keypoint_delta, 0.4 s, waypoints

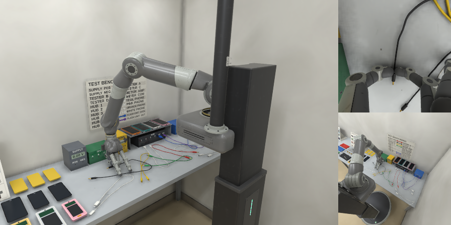R -315 717 1240, 4 100 -4, 68 -5 -73, 2, tips 0 -15 157, 30 124 157, 0 10 160, -30 119 162. Base. Camera 721, 0 30 96, 100 -1 0

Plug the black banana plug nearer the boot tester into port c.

R500501500503499497497500503t500503499i500487510m500494498r500492506 B500500500
